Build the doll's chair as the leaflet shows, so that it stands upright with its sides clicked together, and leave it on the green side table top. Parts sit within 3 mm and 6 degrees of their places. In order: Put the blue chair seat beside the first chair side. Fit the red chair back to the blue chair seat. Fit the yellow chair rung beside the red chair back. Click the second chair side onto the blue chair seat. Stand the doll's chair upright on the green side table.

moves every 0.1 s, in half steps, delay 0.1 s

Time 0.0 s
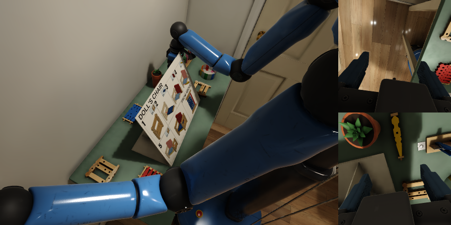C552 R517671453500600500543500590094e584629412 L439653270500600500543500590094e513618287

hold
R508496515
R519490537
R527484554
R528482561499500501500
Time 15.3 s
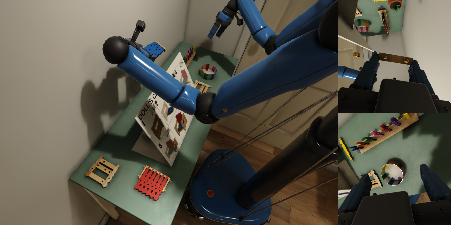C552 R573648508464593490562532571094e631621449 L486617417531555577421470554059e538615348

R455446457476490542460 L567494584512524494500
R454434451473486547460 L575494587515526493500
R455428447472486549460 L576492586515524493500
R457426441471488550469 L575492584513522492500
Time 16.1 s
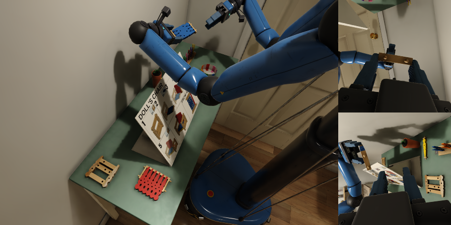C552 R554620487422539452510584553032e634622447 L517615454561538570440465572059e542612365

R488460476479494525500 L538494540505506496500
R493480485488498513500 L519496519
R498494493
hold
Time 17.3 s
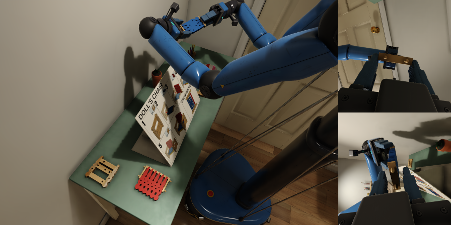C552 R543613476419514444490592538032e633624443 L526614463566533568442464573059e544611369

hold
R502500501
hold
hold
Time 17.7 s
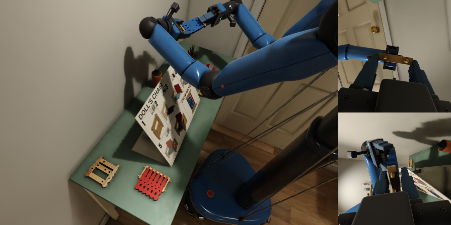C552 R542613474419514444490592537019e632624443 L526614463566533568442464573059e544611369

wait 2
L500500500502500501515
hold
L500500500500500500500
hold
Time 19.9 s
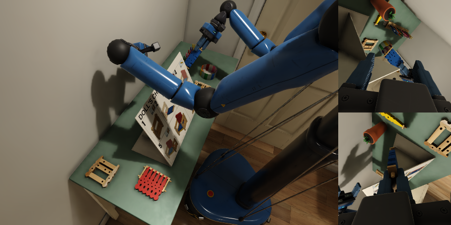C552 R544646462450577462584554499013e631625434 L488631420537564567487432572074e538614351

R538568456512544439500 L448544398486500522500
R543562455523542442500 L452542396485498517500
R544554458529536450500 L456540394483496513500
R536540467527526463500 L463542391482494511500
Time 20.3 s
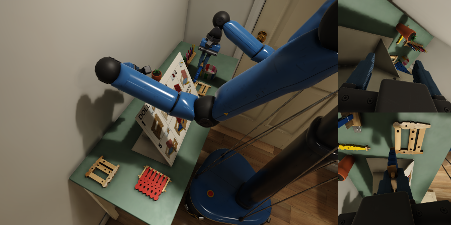C552 R552661453481597482595513471013e631627427 L476641397525575561498438578074e537615343

R527526480522516477500 L469542390481494509500
R514512491511508488500 L476540391480494507500
L480538389480492507500
R500500500500500500500 L490540386480494507500
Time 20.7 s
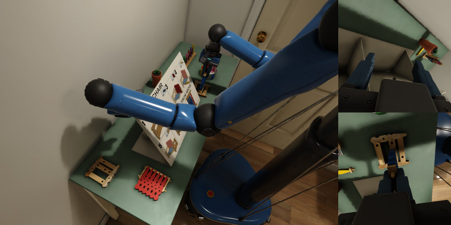C552 R558668447500600500591500459013e632627423 L469651372517585550499449586074e537616336

L498542384477496508500
L508544387476500509500
L520546391476502509500
L536550397477508511500
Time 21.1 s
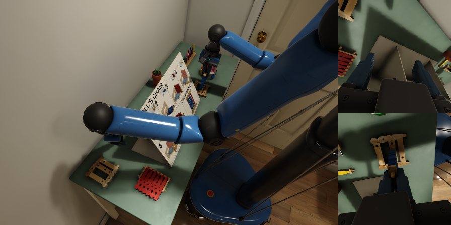C552 R558668447500600500591500458013e632627423 L468660346510593536499464593074e541618330

R502498501 L551554406476514512500
L568556421476520512500
L581554433476528512500
L592552446479532512500
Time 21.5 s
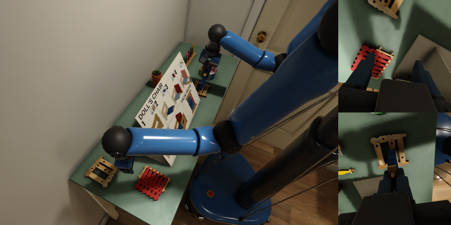C552 R558668447500600500591500459013e632627423 L479672325505598519511481598074e554624327

L596550457481532509500
L596546467484532505500
L592542473488530503500
L573532482493522502500
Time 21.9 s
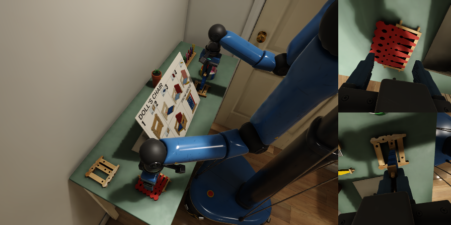C552 R558668447500600500591500459013e632627423 L500683315500600504536496593074e577628331

L553522489497514500500
L528512496
L507504498498502499500
L498500499
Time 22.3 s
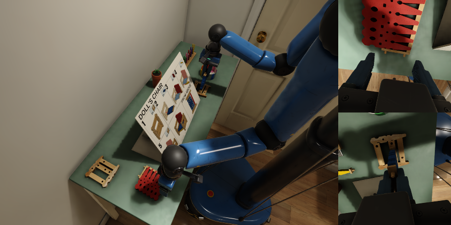C552 R558668447500600500591500459013e632627423 L512688312500600501547499588074e589629334

hold
hold
hold
L502500501
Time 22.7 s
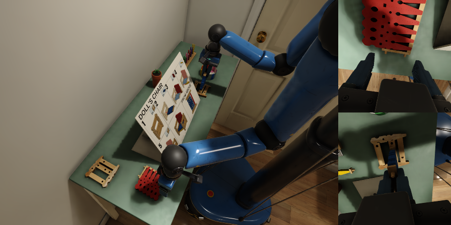C552 R558668447500600500591500459013e632627423 L512689312500600500547500588074e589629334

L500500503
R501500498
hold
hold
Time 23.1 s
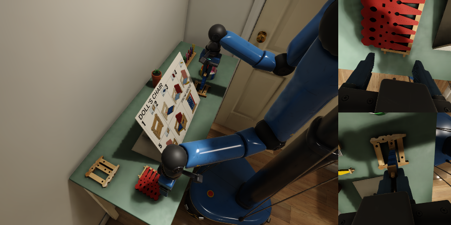C552 R558668447500600500591500459013e632627423 L512689312500600500547500588074e589629334

hold
R498504499500502500500 L503512500
R496508499 L504526498
R497508500 L503530500499498502500
R500508500 L500526500
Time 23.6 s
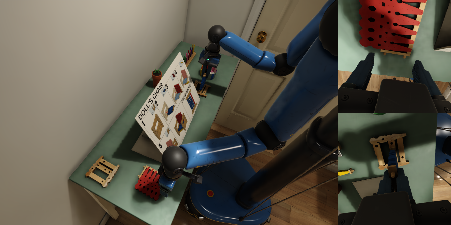C552 R558669447500600500591500458013e632627423 L512691312500600500547500588074e589629334

R500508500 L500524500500500500500
R500510500 L501522498
R500510500 L501514498
R503510500
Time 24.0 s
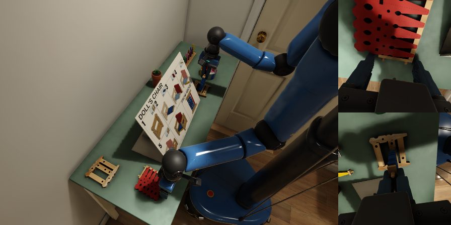C552 R558671447500600500591500458013e633627423 L512697312500600500546500589074e589629334

R501506498
R500502500
hold
hold
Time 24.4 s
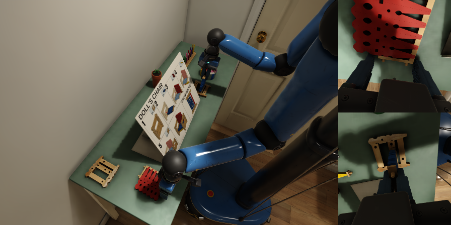C552 R558672447500600500591500458013e633627423 L512698312500600500546500589074e589629334

hold
hold
R499500502500500500500
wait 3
R500500500500500500520 L500500500500500500460
L500498500500500500460
L500498500500500500460
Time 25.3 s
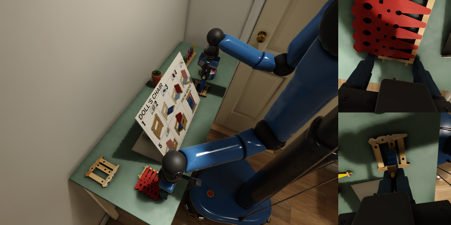C552 R558672447500600499591500458013e633627423 L512698312500600500546500589074e589629334

hold
hold
hold
R500500500
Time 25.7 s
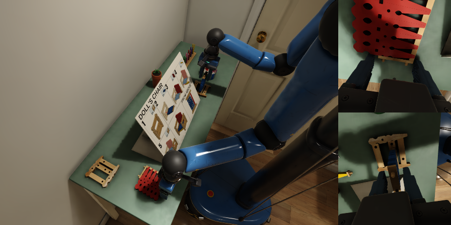C552 R558673447500600499591500458033e633627423 L512698312500600500546500589074e589629334

L500500500500500500460
L500500500500500500460
L500500500500500500490
R500486500 L500486500500500500490
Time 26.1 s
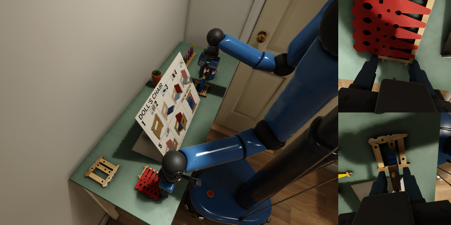C552 R558673447500600499591500458033e633627423 L512698312500600500546500589060e589629334

R500460500 L499462502502498501490
R500448497498494506500 L495438504514490505500
R499454492494480515500 L490422507535478513500
R503466482489466525500 L482410514548478523500
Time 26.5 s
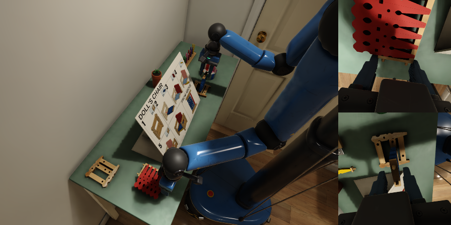C552 R557665447498600499591501460033e632627423 L512690312498600504543497590060e589628334

R506472475485452534500 L479400519552488531500
R514472468483442540500 L477392528552506538500
R520470465486436539500 L479392539541528545500
R524468463489436539500 L483402550529542548500
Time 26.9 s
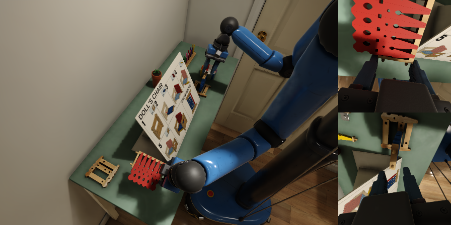C552 R559658442477596484597522492033e642628421 L507668317476588540540471587060e588629335

R527468463492438541500 L489418559519550549500
R530466462494442545500 L496432566512556548500
R532462464498444550500 L502442571507558548500
R533462465501448553500 L509450576506558546500
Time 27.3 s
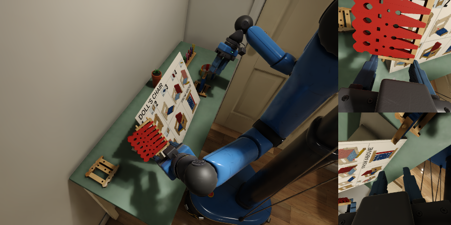C552 R565651433460584463579552533033e653629415 L505649329467569564578481560060e588629336

R533464465505454554500 L515456581504560545500
R528468468507464548500 L525466588502560541500
R522474477506474536500 L534476599501560536500
R513484485503484522500 L542488602499554524500
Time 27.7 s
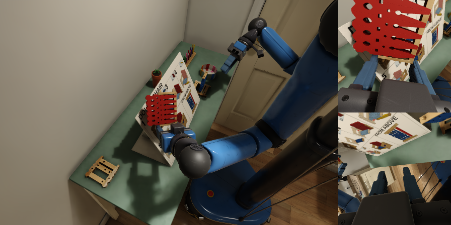C552 R572643426445566449537574556033e662627406 L509640347479557579598511518060e590628335

R505496494501494508500 L548502597494546508500
R500500500 L553516591491536496500
R500500503500500500500 L554526582488526489500
L557530571484520488500
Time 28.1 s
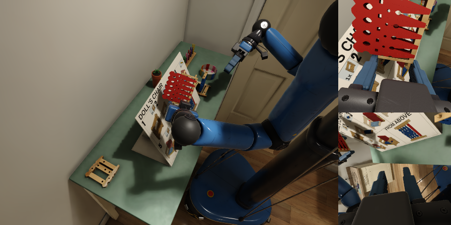C552 R574641424442561446525576560033e664626403 L519639369503559580596520482060e593628334

L559536565483516490500
L560540564485516494500
L561544562487518501500
L562548558489520505500
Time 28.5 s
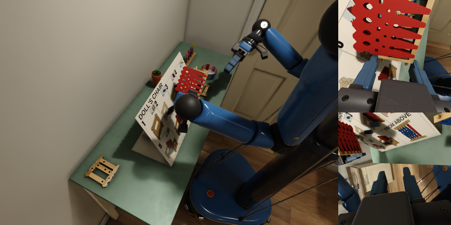C552 R574641424442561446525576560033e664626403 L532647385518568571593511466060e597628330

L564550554493522510500
L563550549495522514500
L559548545497520515500
L550542537498518513500
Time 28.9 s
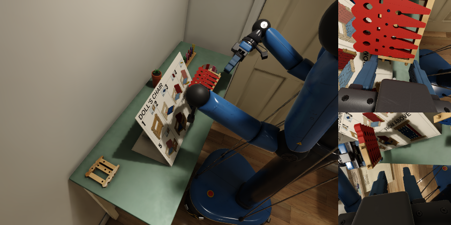C552 R574641424442561446525576560033e664626403 L546657397525574563585515450060e601626323

L537532527499514512500
L523520517500508507500
hold
hold
